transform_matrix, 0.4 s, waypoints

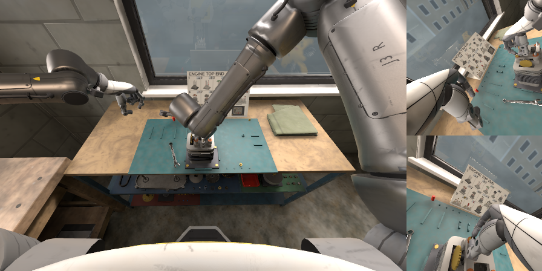R 555 32 215, 4 -1 -100, 95 -32 4, 1, tips 17 37 123, 20 58 121, 8 50 71, -11 46 60. L 580 287 297, 0 0 -100, -81 58 0, 14, tips 16 -30 123, 18 -72 124, 7 -47 80, -11 -44 71. Base. Head 0 50. Camera 132 2 669, 64 0 -77, 0 -100 0
right matrix: 0.317 0.948 0.037 0.555 0.949 -0.317 -0.007 0.032 0.005 0.037 -0.999 0.215; gripper: 0.001; thumb: 0.017 0.037 0.123; index: 0.020 0.058 0.121; middle: 0.008 0.050 0.071; ring: -0.011 0.046 0.060
left matrix: -0.581 -0.814 -0.004 0.580 -0.814 0.581 0.000 0.287 0.003 0.003 -1.000 0.297; gripper: 0.014; thumb: 0.016 -0.030 0.123; index: 0.018 -0.072 0.124; middle: 0.007 -0.047 0.080; ring: -0.011 -0.044 0.071
base: 0.000 0.000 0.000
head: -0.002 0.873

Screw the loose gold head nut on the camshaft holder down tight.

right matrix: 0.654 0.755 0.031 0.553 0.756 -0.654 -0.023 0.033 0.003 0.038 -0.999 0.209; gripper: 0.000; thumb: 0.018 0.051 0.117; index: 0.021 0.050 0.118; middle: 0.007 0.049 0.069
left matrix: -0.581 -0.814 -0.004 0.581 -0.814 0.581 -0.001 0.287 0.003 0.003 -1.000 0.297; gripper: 0.013
